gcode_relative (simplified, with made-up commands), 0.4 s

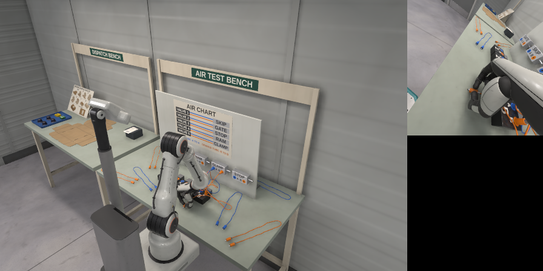R 416 214 860, -2 -1 -100, 18 98 -1, 0, tips 24 50 155, 27 79 157, 9 63 90, -14 59 80, -31 59 73. Base. Camera -537 -763 2063, 67 57 -46, 64 -77 -2

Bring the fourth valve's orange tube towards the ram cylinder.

G91 G1 X-0.2 Y0.6 Z6.5
M100 (thumb) 1.2 9.9 -6.7
M100 (index) 1.4 -8.4 -6.7
